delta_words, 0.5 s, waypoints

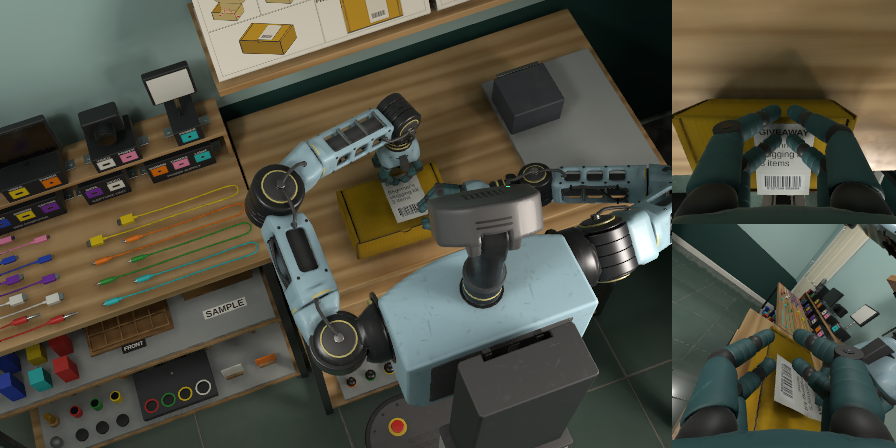R 62 1550 835, -97 14 -18, -23 -64 73, 18, tips 18 -17 131, 19 17 131, -19 17 131, -19 -17 131. L 7 1593 962, -2 100 6, 96 0 29, 5, tips 18 11 131, 19 -11 131, -19 -10 131, -19 10 131. Base. Camera 2504, -7 88 47, 100 8 0

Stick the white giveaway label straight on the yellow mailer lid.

R right 40 up 10 away 30 tipaway 0 open 16t500492500i500508500m500508500r500492500 L up 10 near 4 tipaway 1 ccw 7 close 1t500499500i500500500m500498501r500501502 B500500500
